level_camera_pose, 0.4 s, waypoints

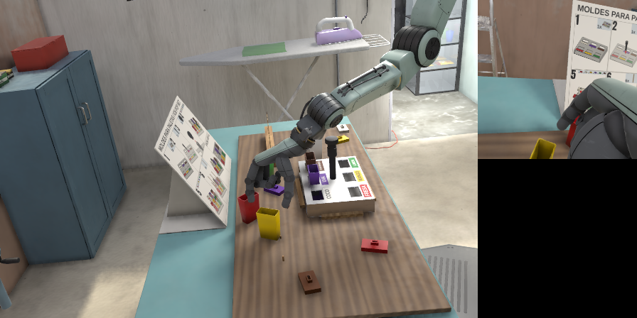R 1 606 996, -18 92 -35, -89 0 46, 50, tips 20 9 148, 20 103 150, 8 52 89, -13 48 80. Base. Camera 724, -5 44 90, 99 12 0
R500652499482592465411500546050t500500500i500500500m500500500r500500500 B500500500

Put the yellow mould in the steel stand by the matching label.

R500652499481592464411500546047t500503500i500499500
